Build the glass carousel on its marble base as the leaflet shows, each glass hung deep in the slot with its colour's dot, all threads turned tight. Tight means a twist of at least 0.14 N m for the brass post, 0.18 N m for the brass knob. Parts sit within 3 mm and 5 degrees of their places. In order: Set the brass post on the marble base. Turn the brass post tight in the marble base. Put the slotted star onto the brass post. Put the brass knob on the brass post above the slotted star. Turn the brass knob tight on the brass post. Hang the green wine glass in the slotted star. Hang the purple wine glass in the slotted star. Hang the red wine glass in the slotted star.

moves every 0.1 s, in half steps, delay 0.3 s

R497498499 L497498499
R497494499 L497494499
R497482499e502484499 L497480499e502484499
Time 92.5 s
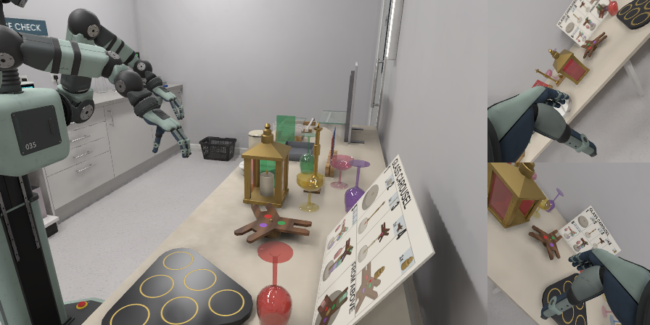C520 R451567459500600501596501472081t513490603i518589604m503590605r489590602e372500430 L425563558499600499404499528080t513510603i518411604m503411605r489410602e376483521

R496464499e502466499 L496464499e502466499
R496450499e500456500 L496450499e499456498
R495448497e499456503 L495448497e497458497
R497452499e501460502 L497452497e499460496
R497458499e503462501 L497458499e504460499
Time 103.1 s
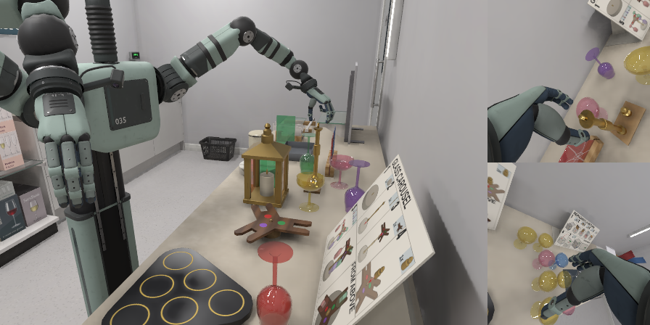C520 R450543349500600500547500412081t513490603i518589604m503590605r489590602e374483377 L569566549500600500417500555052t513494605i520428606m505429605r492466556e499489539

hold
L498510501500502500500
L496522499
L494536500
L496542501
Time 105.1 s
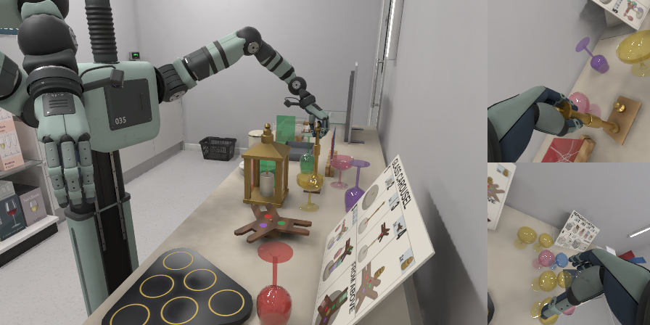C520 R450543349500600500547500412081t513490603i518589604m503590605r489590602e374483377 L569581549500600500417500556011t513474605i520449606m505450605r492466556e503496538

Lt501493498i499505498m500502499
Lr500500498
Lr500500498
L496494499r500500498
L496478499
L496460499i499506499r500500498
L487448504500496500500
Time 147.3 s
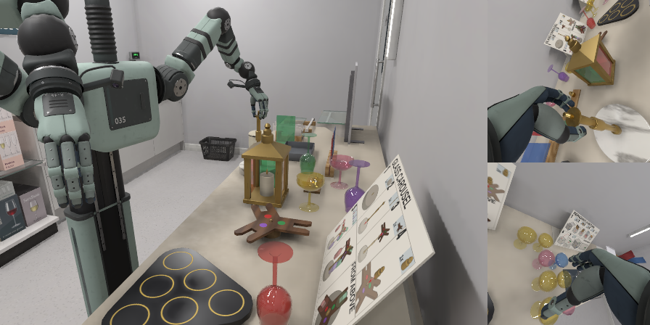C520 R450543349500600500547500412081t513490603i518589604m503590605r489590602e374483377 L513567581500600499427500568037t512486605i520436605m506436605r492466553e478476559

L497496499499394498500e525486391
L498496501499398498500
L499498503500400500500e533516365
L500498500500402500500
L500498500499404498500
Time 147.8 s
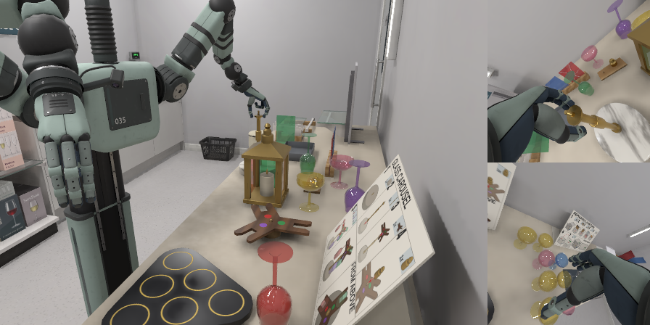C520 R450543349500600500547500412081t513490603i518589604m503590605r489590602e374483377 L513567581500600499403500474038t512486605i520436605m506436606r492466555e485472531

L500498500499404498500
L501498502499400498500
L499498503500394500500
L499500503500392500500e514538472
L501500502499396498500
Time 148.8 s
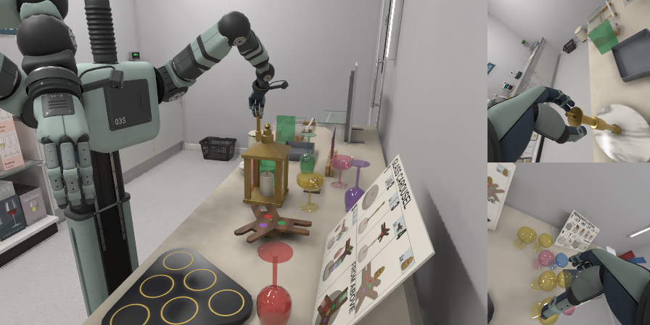C520 R450543349500600500547500412081t513490603i518589604m503590605r489590602e374483377 L513567581500600500544500410038t512486605i520436605m506436606r492466555e494488500

Lt501498499i500502499m500502499
Lt501493498i499504499m499504498
Lt501487497i499506498m499506497r500500498
L498500501500508500500t501481496i498509498m499509497
L498500501500524500500t502478495i498511498m500511496r500500497e501512477
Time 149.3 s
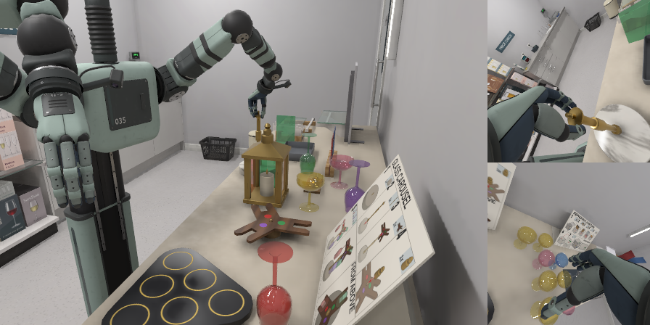C520 R450543349500600500547500412081t513490603i518589604m503590605r489590602e374483377 L513567581500600500566500424030t512484605i521442606m506441606r492466555e496487505

L498498501500542500500i498511497
L498498501500556500500r500500498
L497498503500558500500r500500498
L497498503500550500500
L499498503502544499500t501479494r500500498
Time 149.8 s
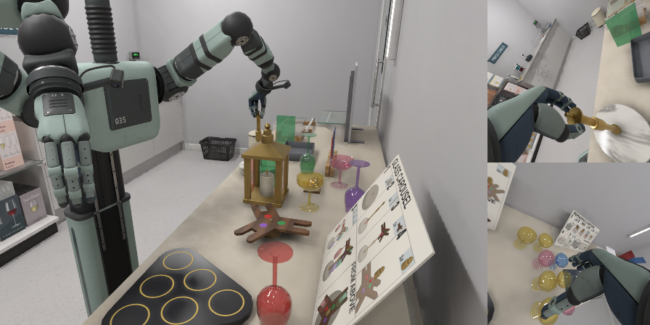C520 R450543349500600500547500412081t513490603i518589604m503590605r489590602e374483377 L514567581500600500552500414027t513482605i520442606m505442606r492466552e495489501

L499498503502546499500
L498498501500548500500t500479494r500500498
L498498501500550500500e495492504
L497498503500550500500
L497498503500550500500r500499499
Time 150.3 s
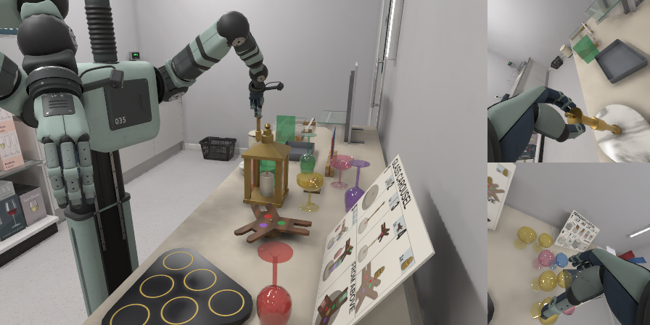C520 R450543349500600500547500412081t513490603i518589604m503590605r489590602e374483377 L514567581500600500506500400027t513482605i520442605m505442606r492466550e493488496

L497498503502550499500
L497498503502550499500
L497500503500550500500
L497500503500550500500t500479494r500499499
L497500503500550500500
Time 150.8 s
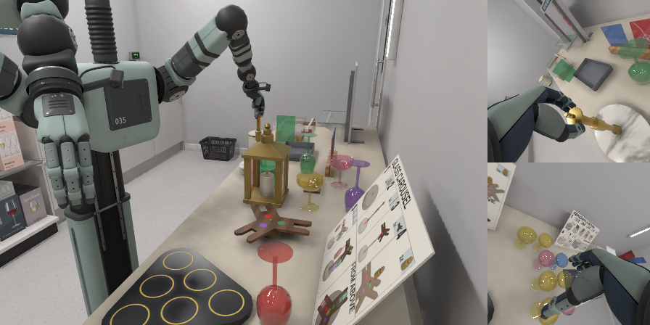C520 R450543349500600500547500412081t513490603i518589604m503590605r489590602e374483377 L514567581500600500456500410027t512482605i520442605m505442606r492465548e491482504

L497500503500552500500
L497500503500552500500e486476572
L497500503500550500500
L497500503501550502500
L497502503501552502500
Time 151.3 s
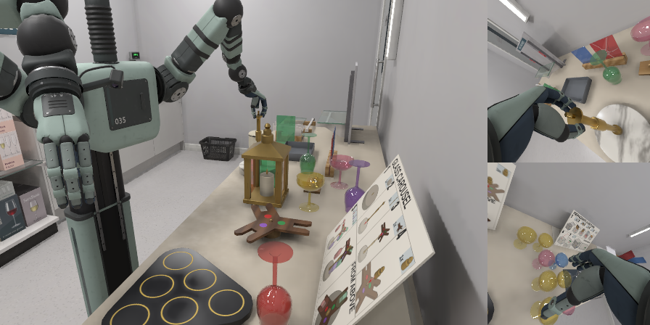C520 R450543349500600500547500412081t513490603i518589604m503590605r489590602e374483377 L514567581501600500420501440027t512482605i520442605m505442606r492464547e487473522

L498502501500552500500
L498502501498552501500
L498502501498544501500t497480494
L498500501500482500500
Lt494480494i499512497
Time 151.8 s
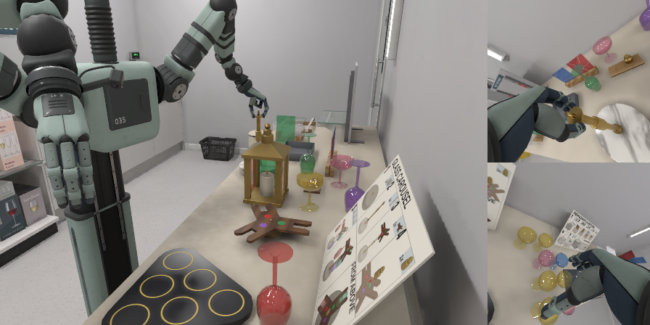C520 R450543349500600500547500412081t513490603i518589604m503590605r489590602e374483377 L514567581501600500402501483027t514482605i520442605m505442606r492464547e482471540

L497500499502486499500
L499500503
hold
L497500503500498500500t499488498i499506499m500506498
L499500503500492500500t500499500i500501500m500501500
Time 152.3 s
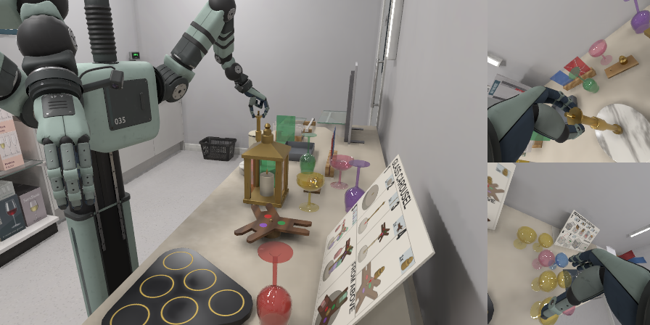C520 R450543348500600501547500412081t513490603i518589604m503590605r489590602e374483377 L514567581501600501402501480027t511482604i520442605m505442606r492464547e482471538

L499500503498486501500t500501500i500499500m500499500
L499500503498484501500
L497500503500486500500
hold
L498498501500498500500t500502500i500497500m500497500
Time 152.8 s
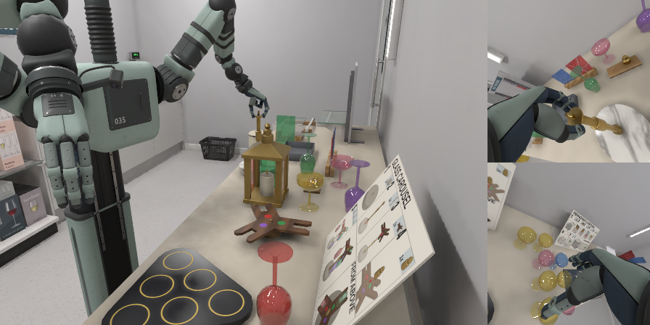C520 R450543349500600500547500412081t513490603i518589604m503590605r489590602e374483377 L514567581500600500404500473030t511484605i521441606m505441606r492464547e483471535

Lt500506500i499492500m500492500r500501502
Lt501508500i499491500r500501504
L498500501t501504500i499495500r500500505
Lt501500500r500501505
Lr500501504
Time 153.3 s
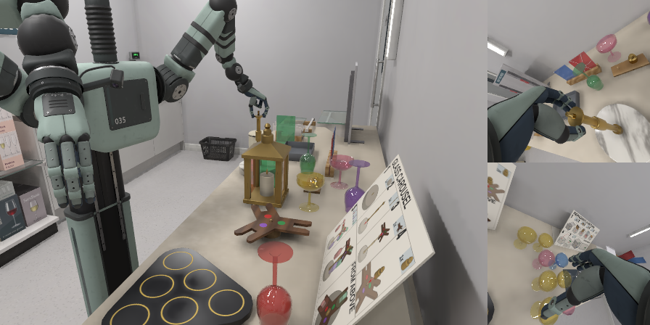C520 R450543349500600500547500412081t513490603i518589604m503590605r489590602e374483377 L514567581500600500405500468038t511487605i520436606m505436606r492465548e483471533

L498498501500488500500r500501504
L498498501500462500500
L498498501500438500500e531526403
L499498496500420500500
L499498496500408500500
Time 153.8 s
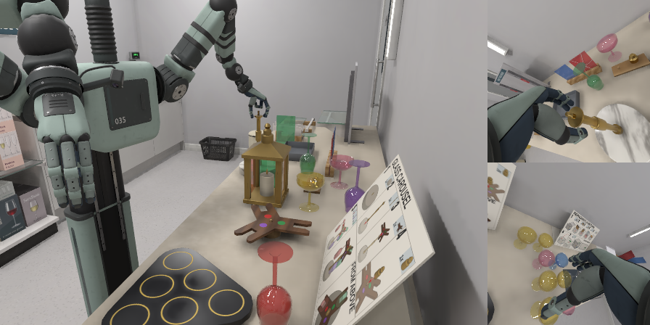C520 R450543349500600500547500412081t513490603i518589604m503590605r489590602e374483377 L514567581500600500408500461043t512489605i519433606m505433606r492466555e485471528

L499498498499402498500
L499498503499398498500
L499498504499392498500e513550445
L499498504499392498500
L499500503500402500500
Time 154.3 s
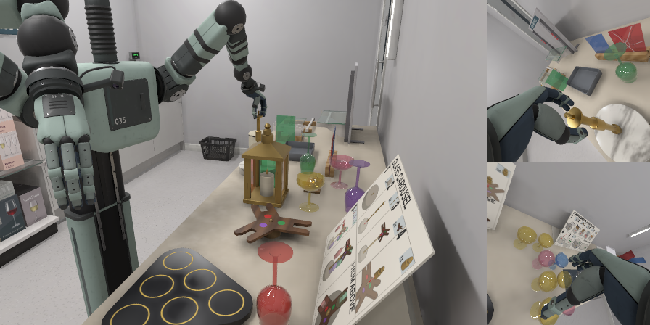C520 R450543349500600500547500412081t513490603i518589604m503590605r489590602e374483377 L514567580500600500463500407043t512489605i519433606m505433606r492466556e491485499

L499502503500416500500
L497500503500444500500
L494500502500472500500
L494500500498490501500
hold
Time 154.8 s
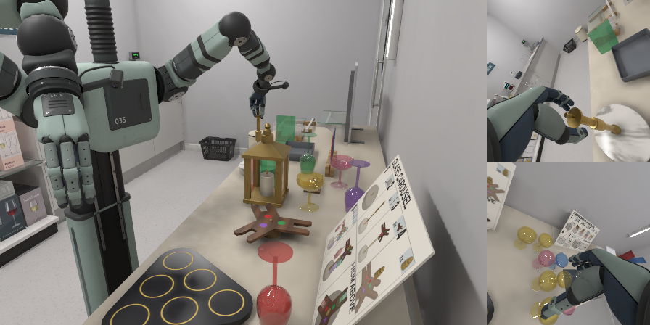C520 R450543349500600500547500412081t513490603i518589604m503590605r489590602e374483377 L514567581500600500548500412043t512489605i519433606m505433606r492466556e495488501

hold
L501500502
hold
Lt500498500i500502500m500501500
L496500501501500497500t500494500i500503500m500504499r500500499
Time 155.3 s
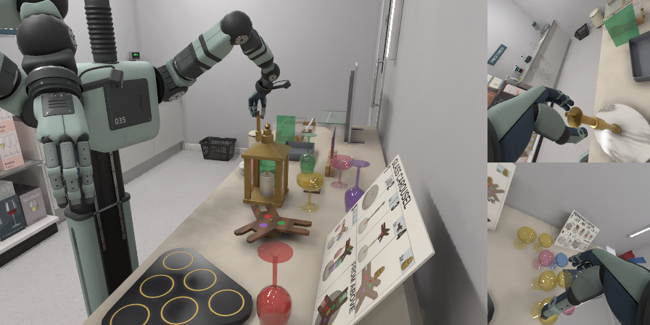C520 R450543349500600500547500412081t513490603i518589604m503590605r489590602e374483377 L514567581500600500554500416043t512489605i519433606m505433606r492466556e495488503

Lt500499500i500501500m500502500r499500500
Lt500497500i500504500m500505500r499500500
Lt500495500i500507500m500507500r500500501
Lt500491500i500510500m500510500
Lt500490500i500506500m500506500r501500500
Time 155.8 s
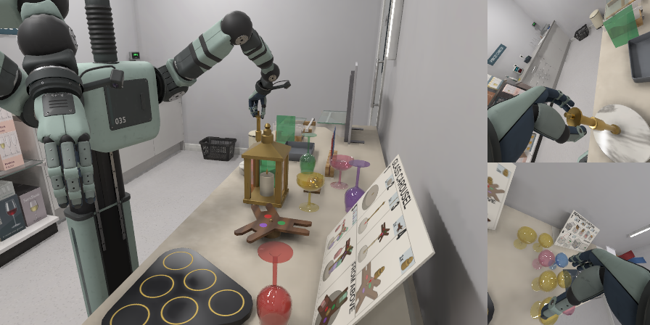C520 R450543349500600500547500412081t513490603i518589604m503590605r489590602e374483377 L514567581501600500554500416038t512486605i519435606m505435605r491466555e495488502

Lt500499499i500502499m500502499
Lt501491497i500505498m500505497r500500498
Lt502483495i499509497m500509496r500500497
Lt502478494i499511497m499511496
Lr500500498
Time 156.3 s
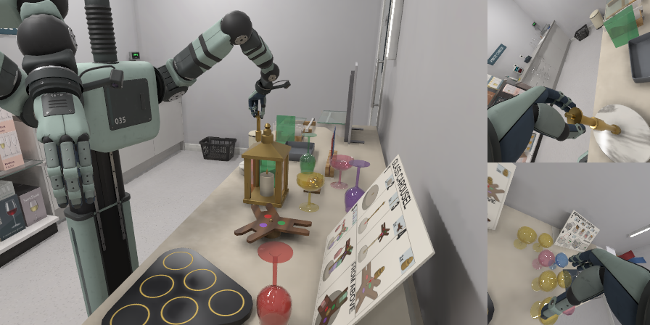C520 R450543349500600500547500412081t513490603i518589604m503590605r489590602e374483377 L514567581501600500554500416029t513483605i520441606m505441606r492466556e495488502

Lr500500498
Lr500500498
Lr500500498
hold
L497498503500506500500r500500498
L496498501500512500500
L498498501500522500500e499512479
L498498501500530500500r500499498
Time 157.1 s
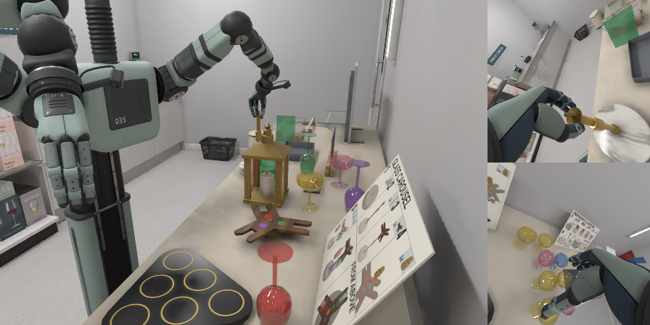C520 R450543349500600500547500412081t513490603i518589604m503590605r489590602e374483377 L514567581501600500554500416027t513481604i520442605m504441605r492466550e495488502

L498498501500532500500
L499498503500530500500t498479494
L499498503502526499500
L499498503502522499500t494479494m501509497r499499499
hold
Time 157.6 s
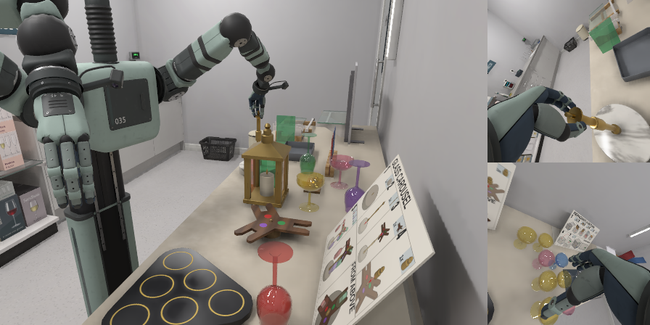C520 R450543349500600500547500412081t513490603i518589604m503590605r489590602e374483377 L513567581501600500536500407026t517481604i520442605m504442605r492465548e495490498

hold
L500498500500502500500t492479494
hold
hold
L499498503
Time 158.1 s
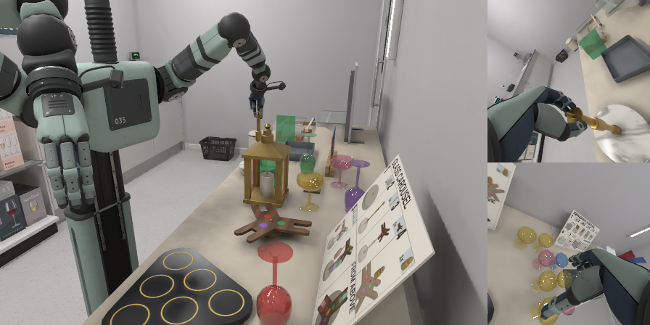C520 R450543349500600500547500412081t513490603i518589604m503590605r489590602e374483377 L513567581501600500522500402026t518481604i520442605m504443605r491464547e494490497

Lt495484496i499508499m501507498
L498498501500494500500t498495499i500503499m500502499
L498498501500488500500t500501500i500499500m500499500
L499500503500486500500
L498500501500486500500t500501500i500499500
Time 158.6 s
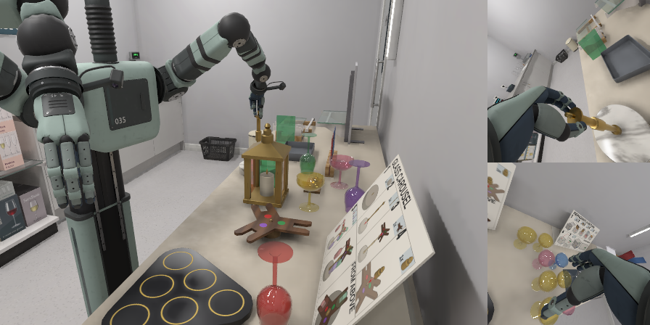C520 R450543349500600500547500412081t513490603i518589604m503590605r489590602e374483377 L514567581500600500522500402027t516481605i520442605m504442605r491464547e494490497

Li500499500m500499500
Lt500503500i500497500m500497500
Lt499506500i500494500m500492500r500501502
Lt498508500i500491500m501490499r501502505
Lt497506500r501502506
